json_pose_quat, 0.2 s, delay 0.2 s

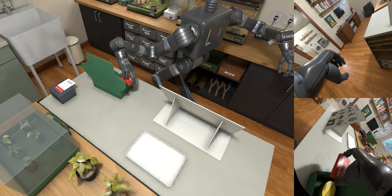R -133 -511 929, 9 -17 -98, 100 -2 10, 86, tips 15 -2 125, 24 98 126, 7 98 126, -10 43 56, -22 42 51. L 471 242 986, 22 -13 -97, -83 49 -26, 30, tips 15 -25 124, 21 -69 125, 4 -70 125, -12 -70 121, -28 -72 110. Base. Camera 568 -941 1660, -51 43 -75, 63 77 1
{"right": {"position": [-0.133, -0.511, 0.929], "rotation": [0.092, 0.713, 0.695, -0.025], "gripper": 0.086, "thumb": [0.015, -0.002, 0.125], "index": [0.024, 0.098, 0.126], "middle": [0.007, 0.098, 0.126], "ring": [-0.010, 0.043, 0.056], "little": [-0.022, 0.042, 0.051]}, "left": {"position": [0.471, 0.242, 0.986], "rotation": [0.067, -0.493, 0.860, -0.112], "gripper": 0.030, "thumb": [0.015, -0.025, 0.124], "index": [0.021, -0.069, 0.125], "middle": [0.004, -0.070, 0.125], "ring": [-0.012, -0.070, 0.121], "little": [-0.028, -0.072, 0.110]}, "base": [0.000, 0.000, 0.000]}

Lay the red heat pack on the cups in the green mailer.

{"right": {"position": [-0.233, -0.543, 0.928], "rotation": [0.054, 0.726, 0.685, -0.042], "gripper": 0.071, "thumb": [0.015, 0.010, 0.126], "index": [0.023, 0.091, 0.127], "middle": [0.006, 0.094, 0.126], "ring": [-0.010, 0.044, 0.055]}, "left": {"position": [0.471, 0.242, 0.985], "rotation": [0.067, -0.493, 0.860, -0.111], "thumb": [0.014, -0.025, 0.124], "ring": [-0.013, -0.071, 0.122]}}
